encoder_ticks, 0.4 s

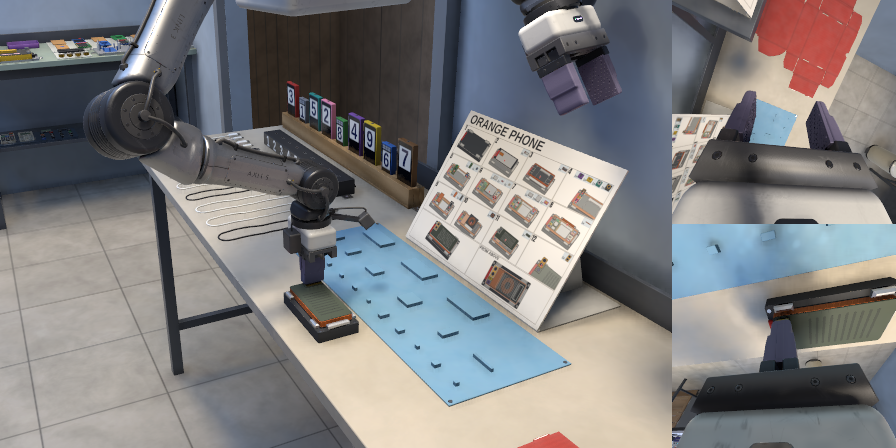R joints 21 46 -91 113 22 -67 7, 189 -198 51, 0 0 -100, 97 -25 0, 0. L joints 77 -3 -80 73 42 -86 -108, 624 -116 441, 56 0 -83, -1 -100 -1, 63. Torso joints 602. Base. Camera 1060 -900 645, -69 60 -41, 66 75 0
2284,2576,1012,3332,2295,1280,2126,0,2923,2017,1139,2874,2521,1073,818,63,602,0,0,2048

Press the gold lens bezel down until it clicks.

2282,2573,1012,3323,2294,1286,2124,0,2923,2018,1139,2874,2521,1073,818,63,602,0,0,2048
